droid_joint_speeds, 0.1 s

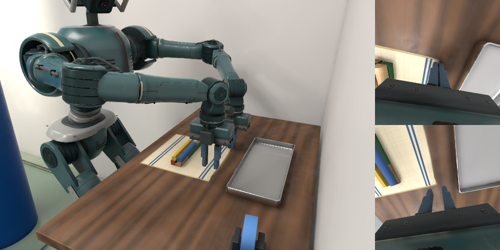R joints 93 27 -101 82 -86 80 -37, 525 -126 63, 1 0 -100, 100 1 1, 23. L joints 88 23 -103 80 -90 76 -32, 517 98 13, 1 0 -100, 100 1 1, 1. Torso joints 333. Base. Camera 757 -745 460, -41 82 -39, 90 44 0

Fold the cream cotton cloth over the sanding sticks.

[-0.11, -0.12, -0.03, -0.11, -0.07, -0.10, 0.02, 0.79, 0.00, 0.00, 0.00, 0.00, 0.00, 0.00, 0.00, 0.98, -0.001, 0.000, 0.000, 0.00]
